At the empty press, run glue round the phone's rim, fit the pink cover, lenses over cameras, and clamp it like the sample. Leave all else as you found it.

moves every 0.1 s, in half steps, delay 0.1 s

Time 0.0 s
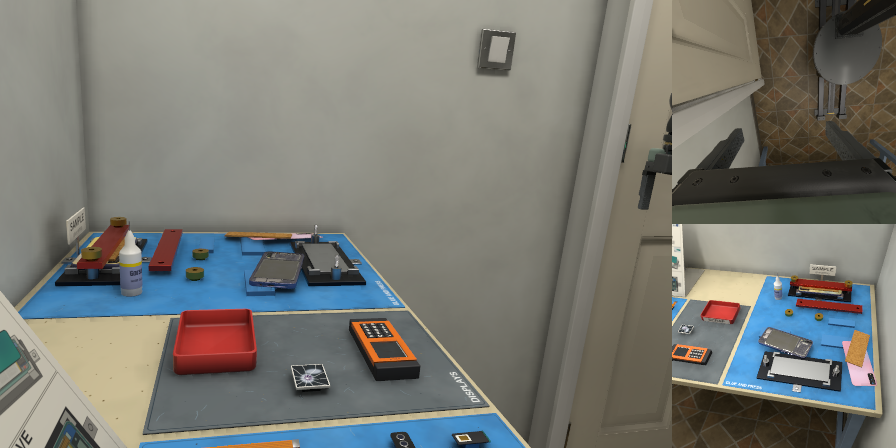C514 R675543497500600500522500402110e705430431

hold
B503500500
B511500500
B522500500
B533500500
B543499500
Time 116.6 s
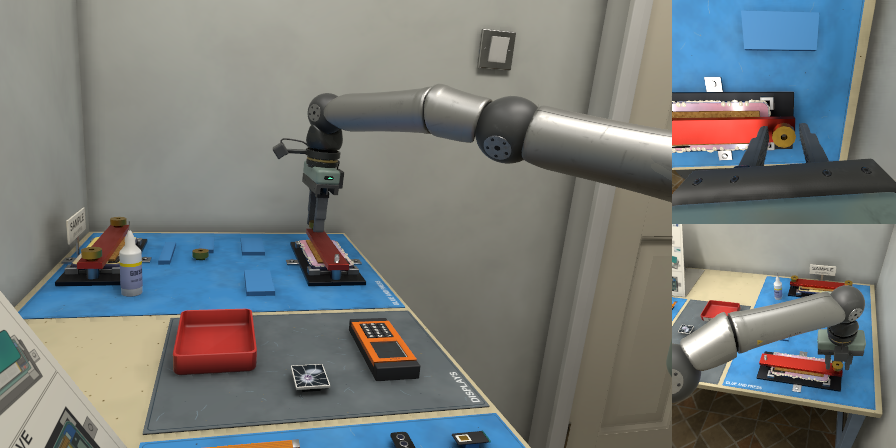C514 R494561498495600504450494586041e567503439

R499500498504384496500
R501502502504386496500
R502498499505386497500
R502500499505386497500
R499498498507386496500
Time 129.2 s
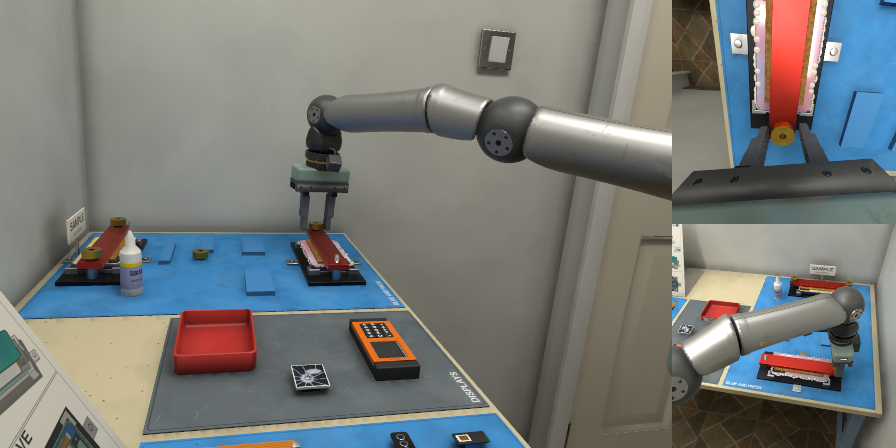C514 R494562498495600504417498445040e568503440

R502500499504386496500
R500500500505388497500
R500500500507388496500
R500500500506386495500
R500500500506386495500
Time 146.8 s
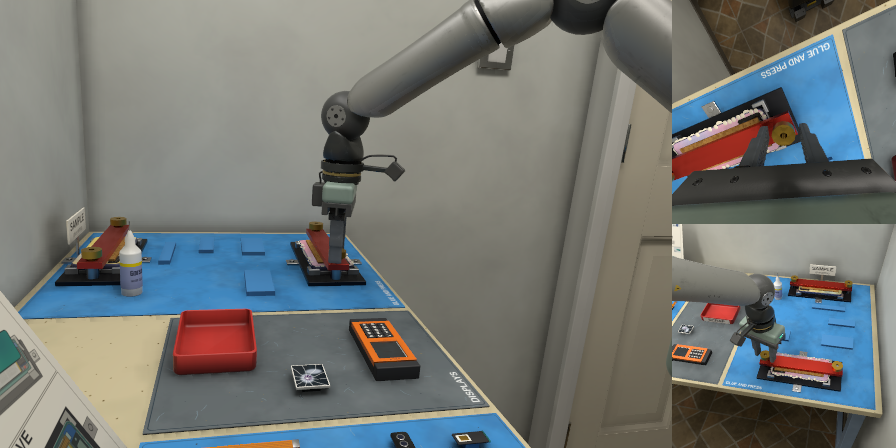C514 R505561448500600500513500401040e578459416

R500500500500386500500
R502500499500386500500
R501500502500386500500
R501500502500386500500
R500500500500386500500
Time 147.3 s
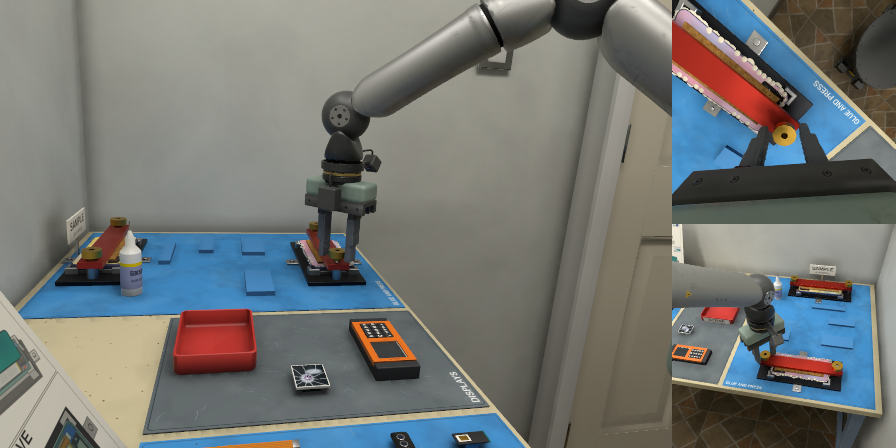C514 R505560448500600500590500456040e581459423

R499502498500386500500
R500502500500386500500
R501500502500386500500
R500500500500394500485
R500500500500434500500
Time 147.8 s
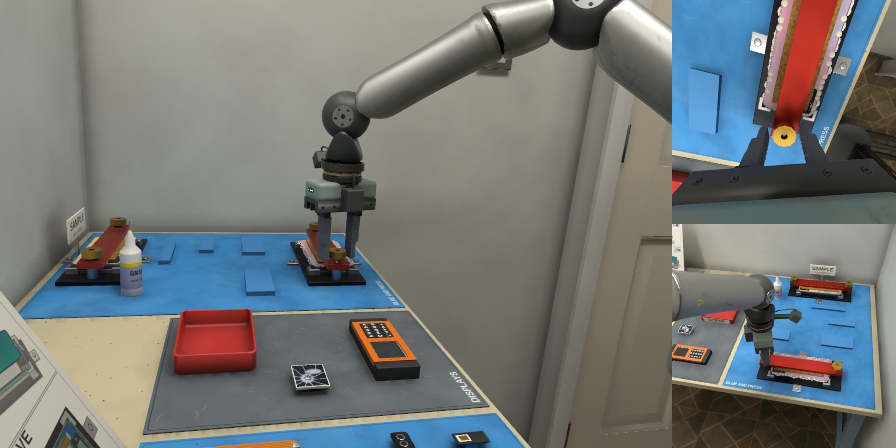C514 R506561448500600500580500560040e585461432

R500500500500478500500
hold
hold
R499500498500500500496
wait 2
R500500500500546500500
R500500500500592500500
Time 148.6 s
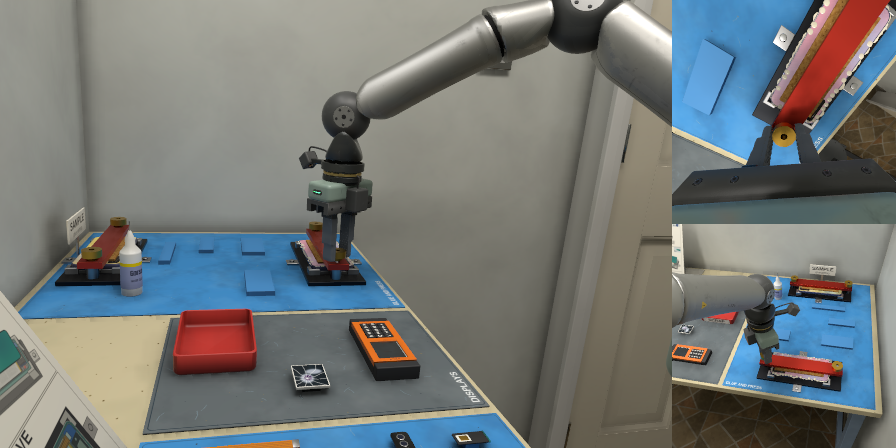C514 R506561448500600500577500564029e585462433

R499500498500608500500
R499500498500608500500
R499500498500608500500
R499500498500608500500
R497500499500608500500
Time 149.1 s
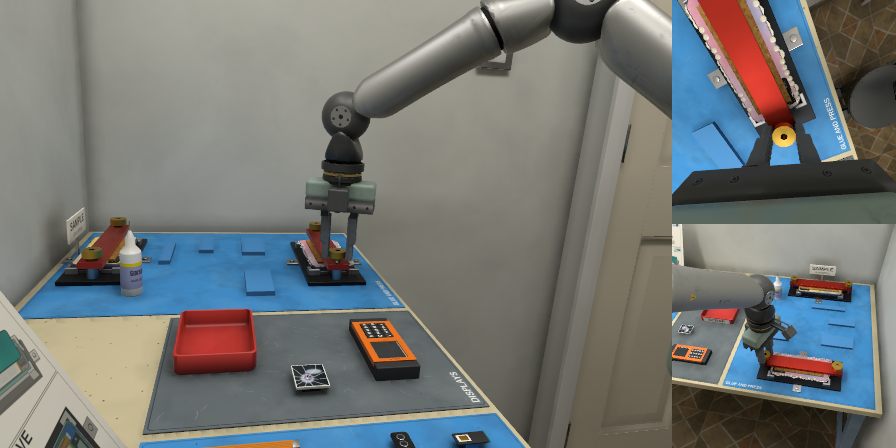C514 R506561448500600500594500466029e582459425

R497500499500606500500
R498500501501608502500
R498500501501608502500
R500500500500608500500
R500500500500608500500
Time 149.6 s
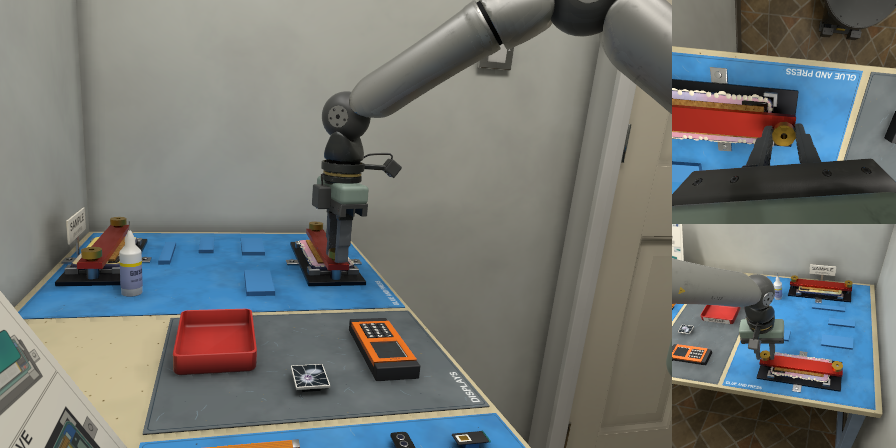C514 R506561448500600500518500402029e578459417

R500500500500608500500
R500500500500606500500
R500500500500606500500
R500500500500608500500
R500500500500608500500
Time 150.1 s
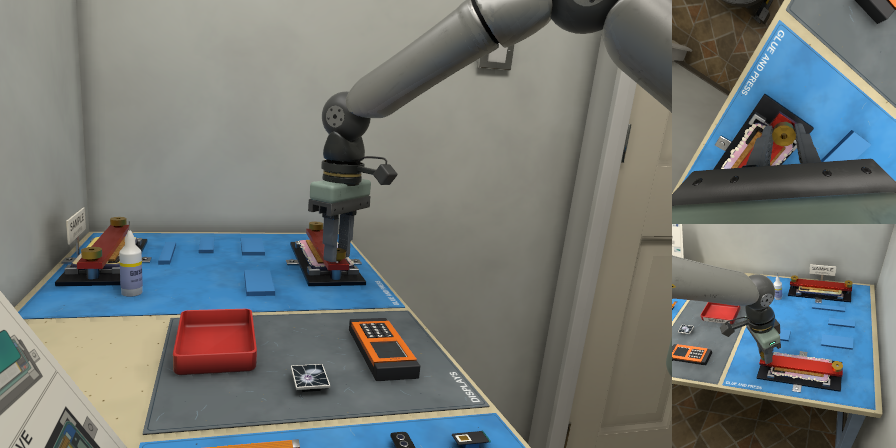C514 R506561448500600500432500427029e575459410

R499500498500608500500
R499500498500608500500
R499500498500608500500
R499500498500608500500
R499500498500606500500
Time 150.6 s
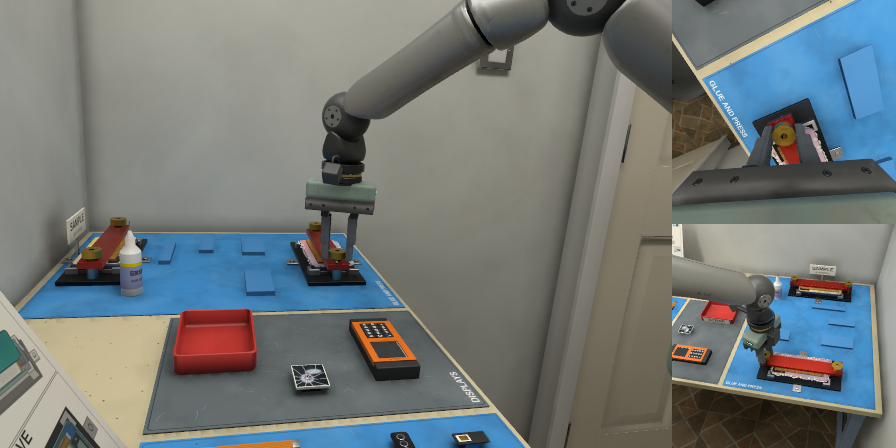C514 R506561448500600500405500532029e571462400

R497500499500606500500
R497500499500608500500
R497500499500608500500
R497500499500592500511
R497500499500512500500
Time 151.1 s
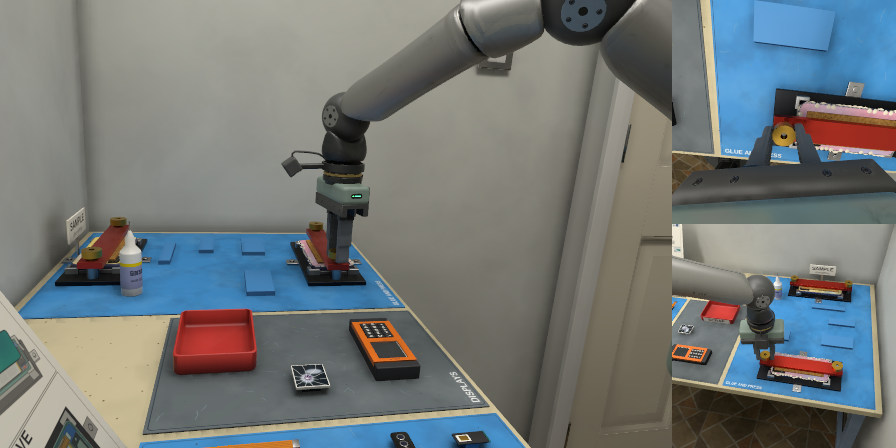C514 R506561448500600500468500595029e568465394

R497500499500428500500
R502500504500392500500
R501500502500384500500
R500500500500384500500
R502500499500386500500
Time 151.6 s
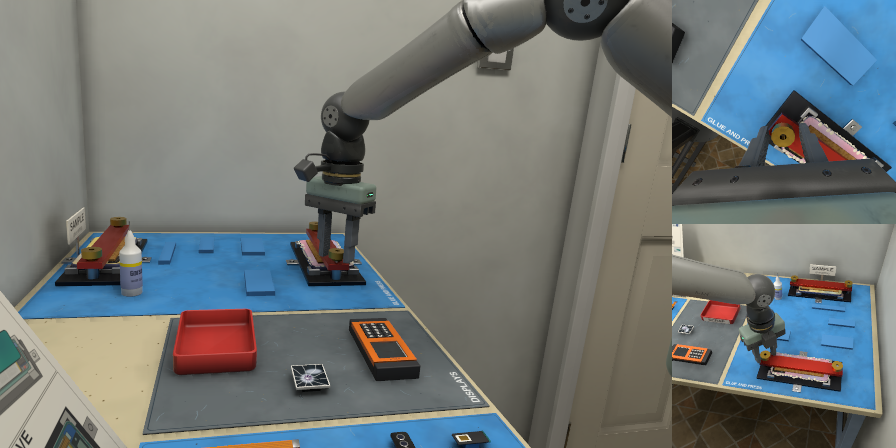C514 R505561448500600500412500548040e570463398

R501500502500386500500
R500500500500386500500
R500500500500386500500
R500500500500386500500
R500500500500386500500
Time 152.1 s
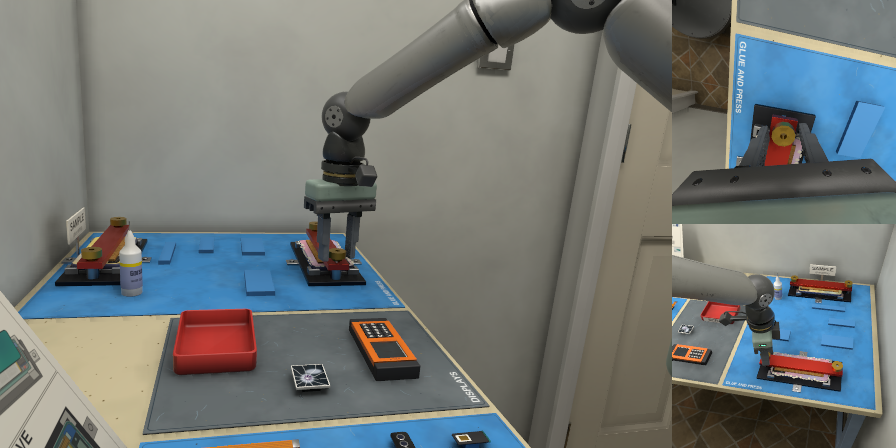C514 R506561448500600500418500443040e574460407

R500500500500386500500
R500500500499386498500
R500500500499386498500
R500500500500384500500
R500500500500386500500
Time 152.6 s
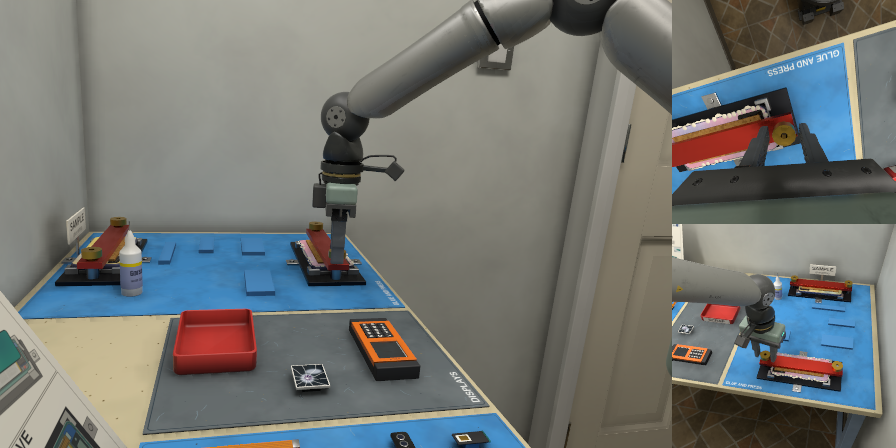C514 R505561448500600500525500403040e579459417

R500500500500386500500
R500500500500386500500
R502500499500386500500
R502500499500386500500
R500500500500386500500
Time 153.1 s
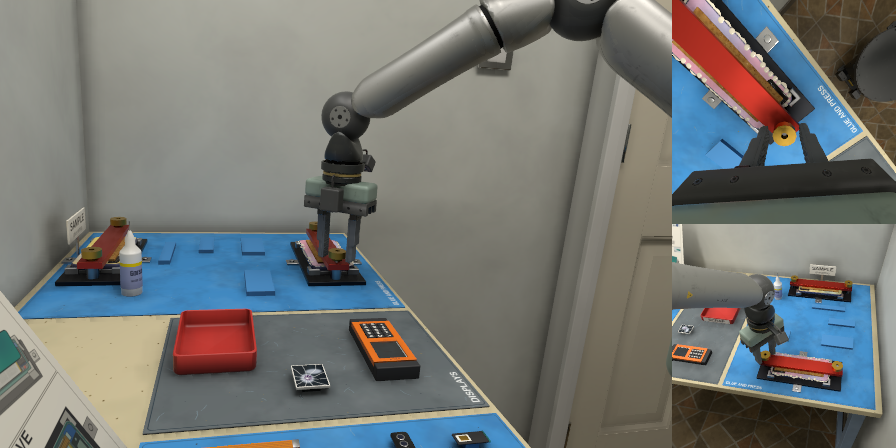C514 R506561448500600500595500468040e582459424

R500502500500384500500
R500502500500384500500
R500500500500386500500
R499500498500386500500
R500500500500394500486
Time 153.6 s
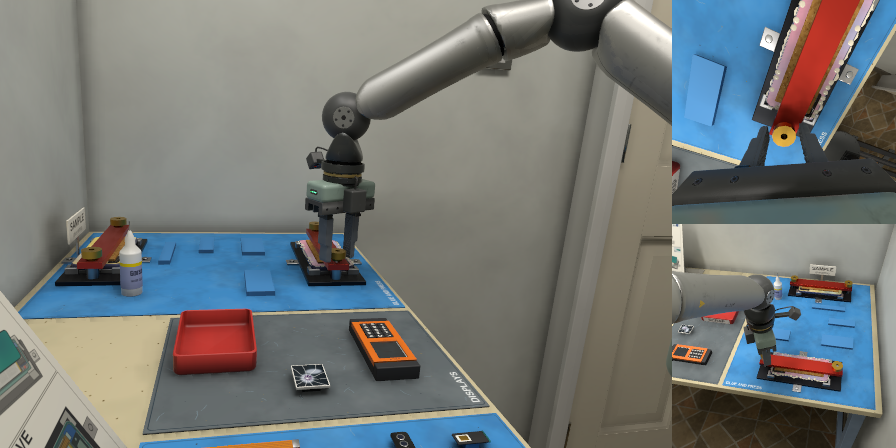C514 R506561448500600500562500578040e586462434

R498500501500436500500
R500500500500478500500
hold
hold
R500500500500502500495
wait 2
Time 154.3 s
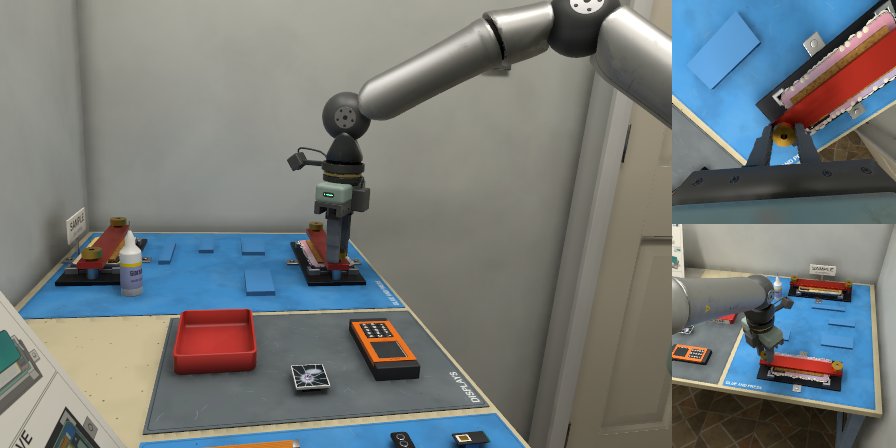C514 R506561448500600500537500593029e587463437

R500500500500550500500
R500500500500598500500
R499500498500612500500
R499500498500614500500
R499500498500614500500
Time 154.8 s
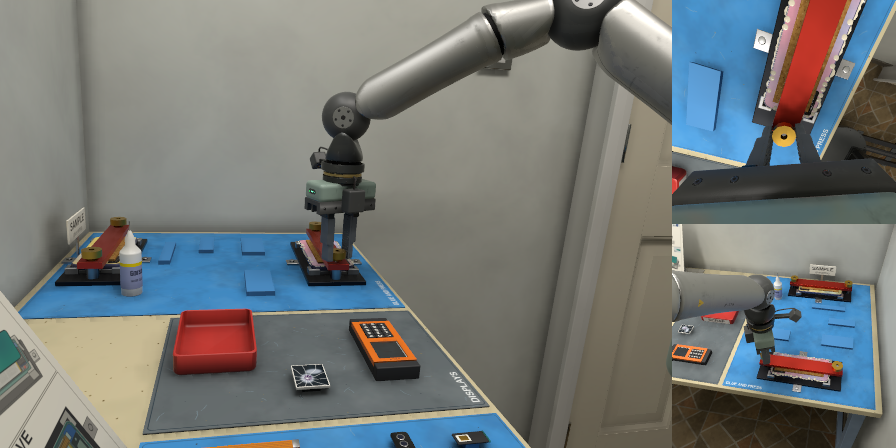C514 R506561448500600500593500537029e584461430

R500500500500614500500
R499500498500614500500
R497500499500614500500
R497500499500614500500
R497500499501614502500
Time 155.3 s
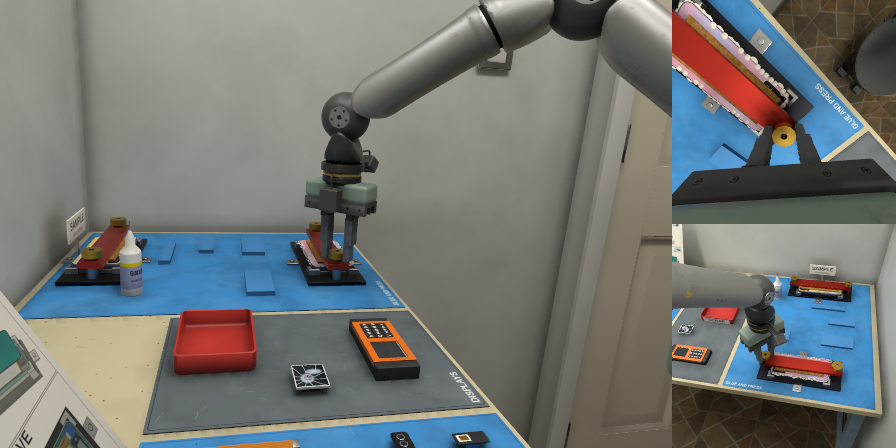C514 R506561448501600500575500434029e580459422

R497500499501612502500
R497500499500612500500
R497500499500614500500
R498500501501614502500
R498500501501614502500
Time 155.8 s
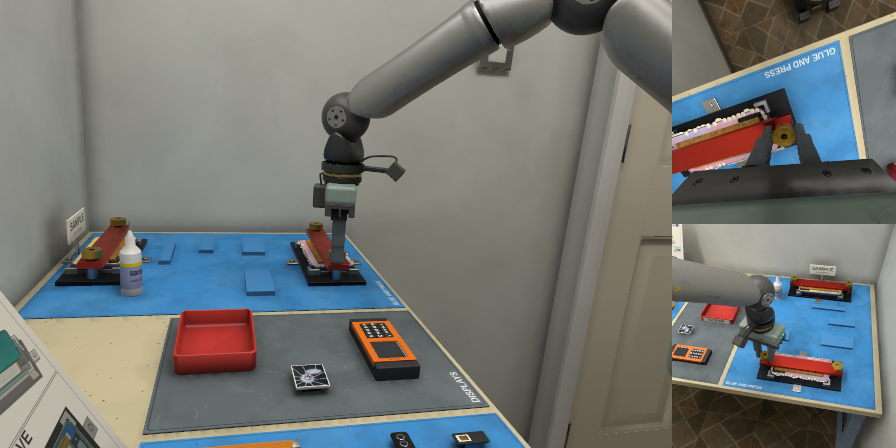C514 R506561448500600500486500401029e577459415

R498500501500614500500
R498500501500614500500
R498500501500614500500
R498500501500614500500
R498500501500614500500
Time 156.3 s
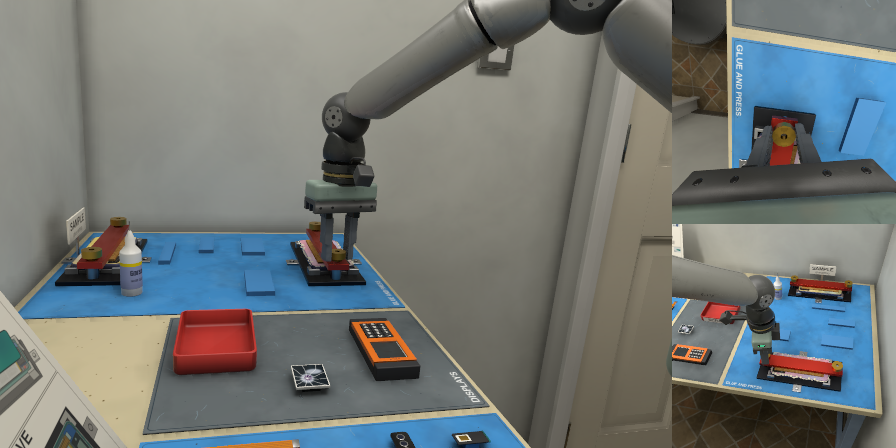C514 R506561448500600499402500478029e573460405

R498500501502614499500
R498500501502614499500
R498500501500614500500
R498500501500614500500
R498500501500614500500
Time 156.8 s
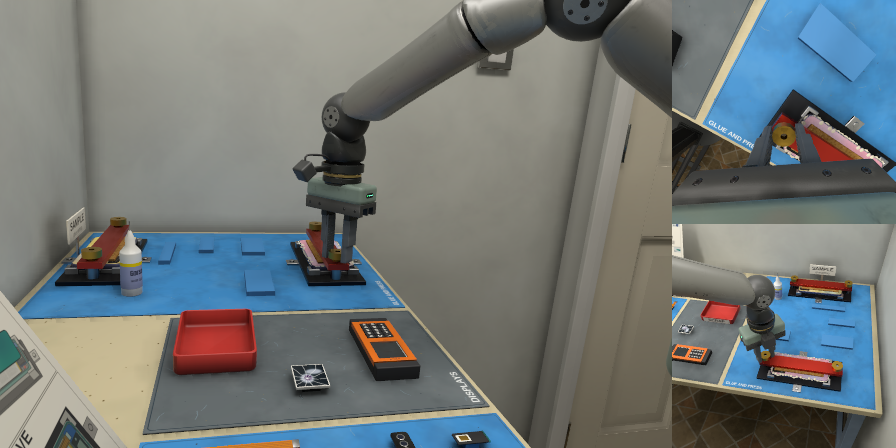C514 R506561448500600500436500577029e569464396

R498500501500598500511
R498500501500516500500
R503502501502430499500
R503500501500392500500
R500500500500384500500
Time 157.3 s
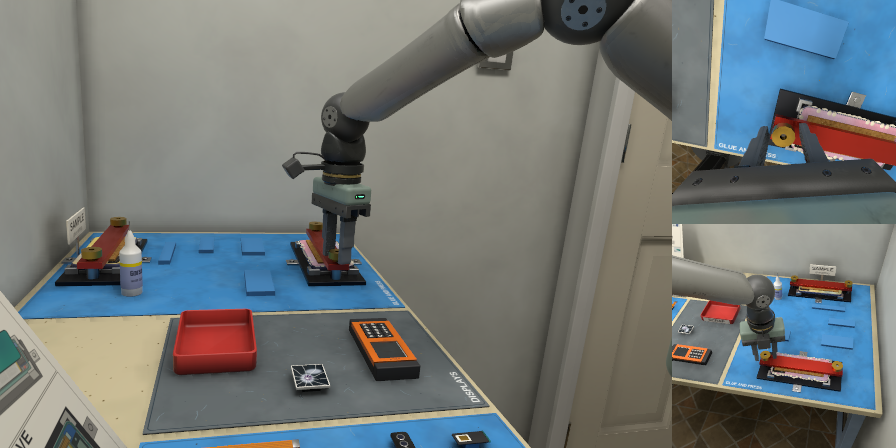C514 R505561448500600500431500572040e569463397

R500500500500384500500
R502500499500386500500
R500500500500386500500
R500500500500386500500
R500500500500384500500
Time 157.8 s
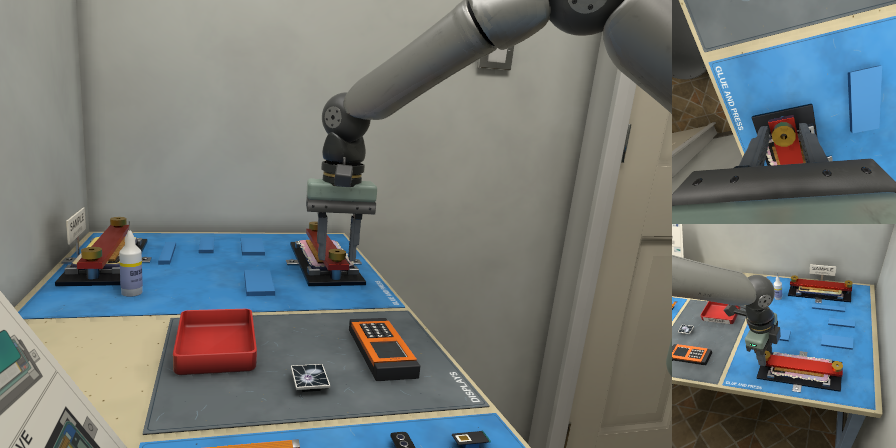C514 R506561448500600500402500480040e572461403

R500500500500386500500
R500500500500386500500
R500500500500386500500
R500500500499386498500
R500500500500386500500
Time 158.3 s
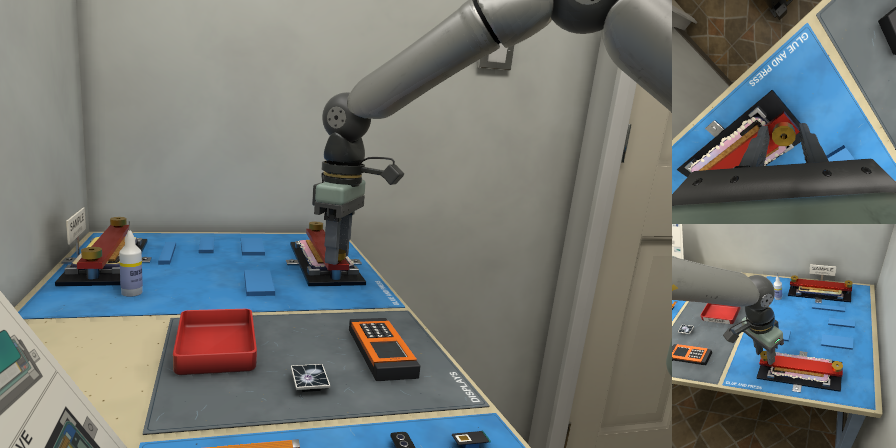C514 R505561448500600500484500401040e577459414

R500500500500384500500
R500500500500384500500
R500502500500386500500
R500500500500386500500
R500500500500386500500
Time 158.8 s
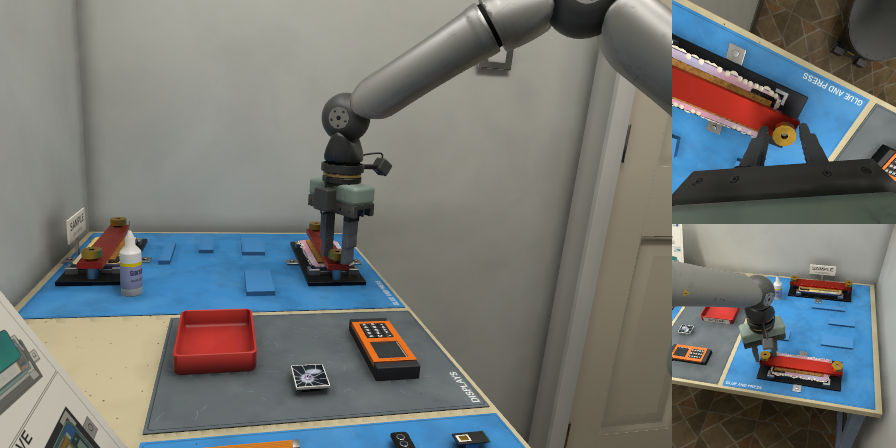C514 R506561448500600500575500434040e580459421

R500500500500386500500
R500500500500386500500
R500500500500386500500
R500500500500386500500
R500500500500386500500
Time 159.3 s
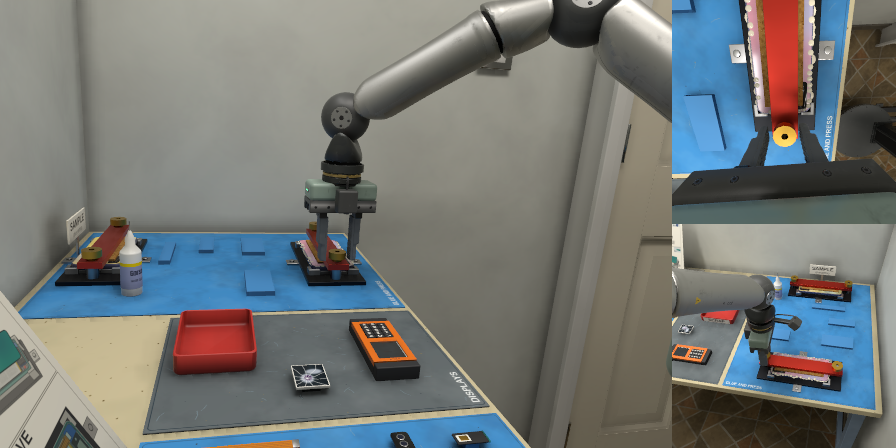C514 R505561448500600500588500547040e584461431

R500502500500386500500
R500500500500392500485
R500500500500434500500
hold
R500502500500498500500
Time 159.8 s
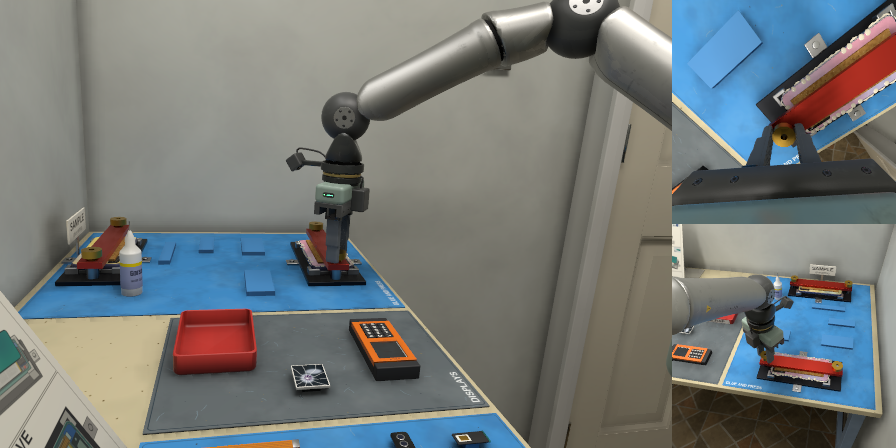C514 R505561448500600500534500594029e586464437

hold
R500502500500500500496
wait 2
R502502499500550500500
R502502499500598500500
R499502498500614500500
R499502498500614500500
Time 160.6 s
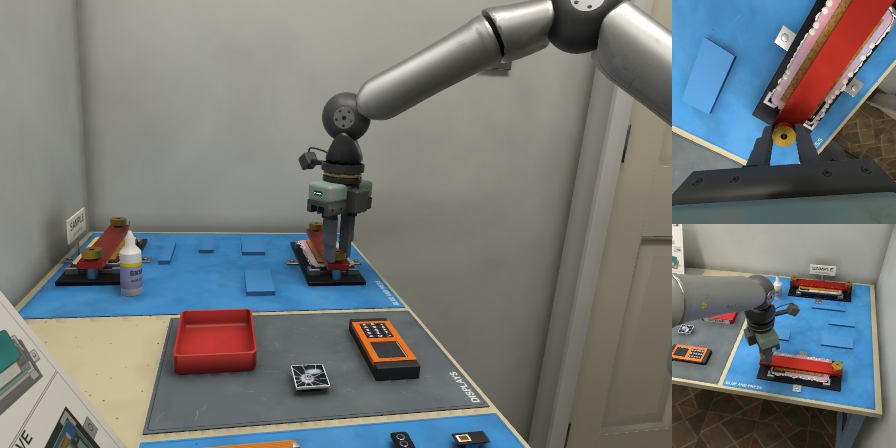C514 R506561448500600500580500559029e585461432

R499502498500616500500
R499502498500616500500
R499502498500614500500
R499502498500614500500
R499502498500614500500
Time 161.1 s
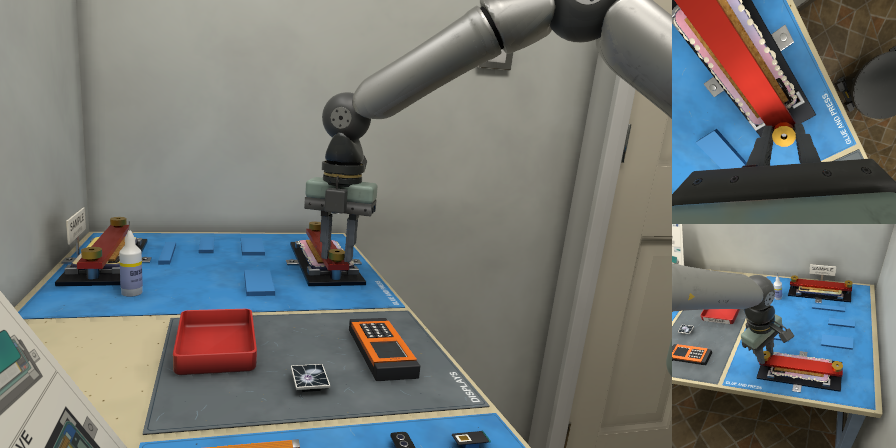C514 R506561448500600500589500455029e581459423

R497502499500614500500
R497502499500614500500
R497502499500616500500
R497502499500616500500
R497502499500614500500
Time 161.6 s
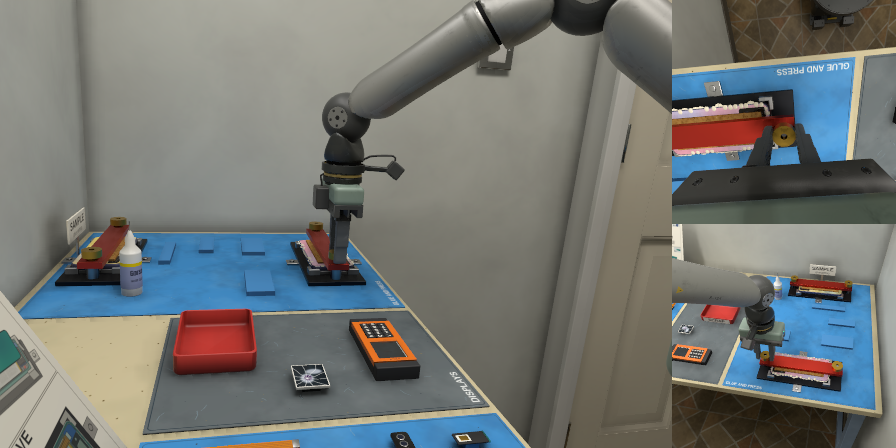C514 R506561448500600500499500400029e577459415

R497502499500614500500
R497502499500614500500
R498502501500614500500
R498502501500614500500
R498502501501614502500
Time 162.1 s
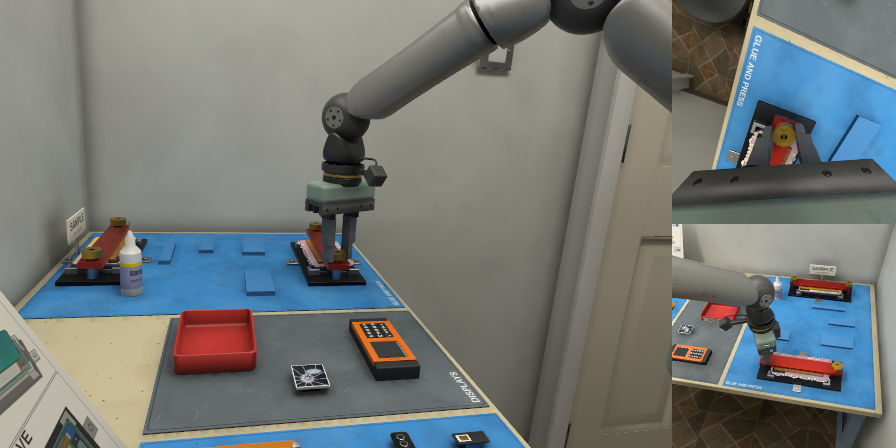C514 R506561448500600499410500456029e573460406

R498502501502614499500
R498502501500616500500
R498502501500616500500
R498502501502614499500
R498502501502614499500
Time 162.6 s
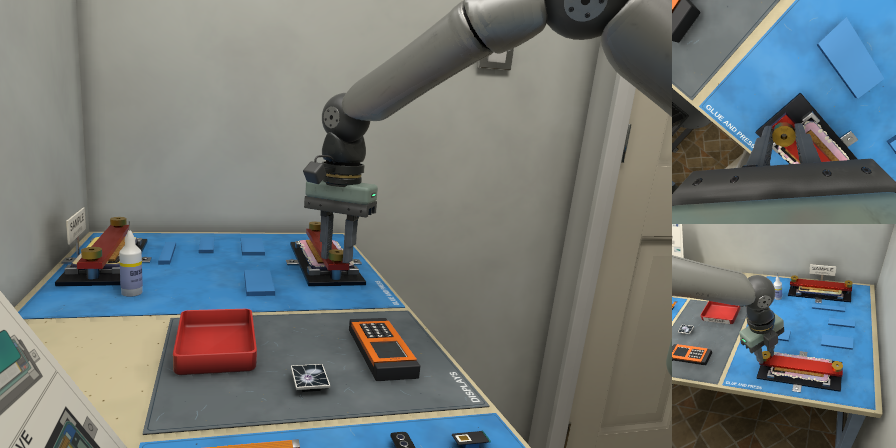C514 R506561448500600500420500561029e569463398

R498500501500614500500
R500500500500598500511
R500500500500518500500
R500502500500430500500
R501500502500392500500
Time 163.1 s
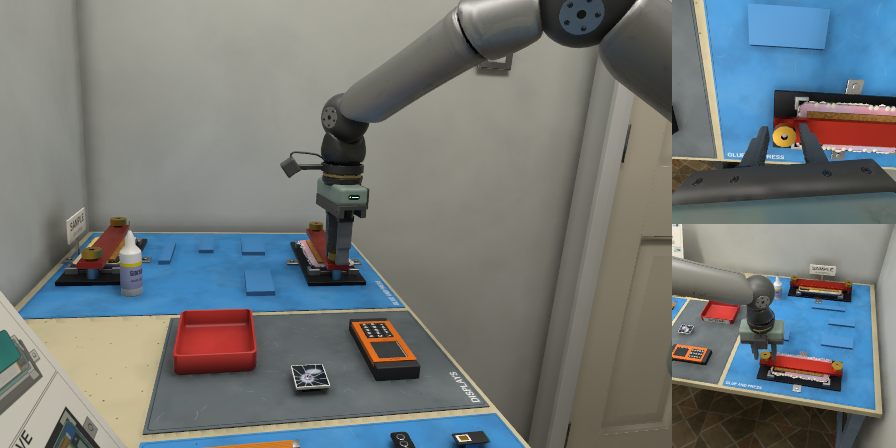C514 R505561448500600500457500590040e567465394

R500500500500384500500
R500500500500384500500
R500500500500386500500
R500500500500386500500
R500500500500386500500
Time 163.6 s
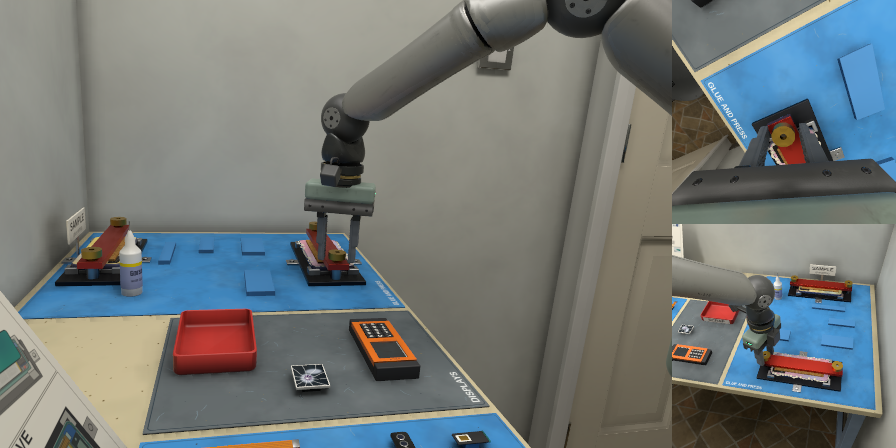C514 R506561448500600500400500491040e572461403

R500500500500386500500
R500500500500386500500
R500500500500386500500
R500500500500384500500
R500500500500384500500
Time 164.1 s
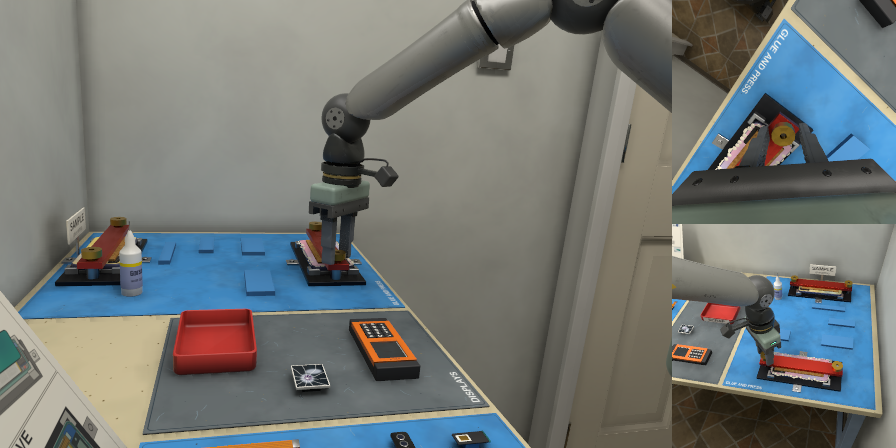C514 R506562448500600500464500407040e576459412

R500500500500386500500
R500500500499386498500
R500500500499386498500
R500500500500386500500
R500500500500386500500
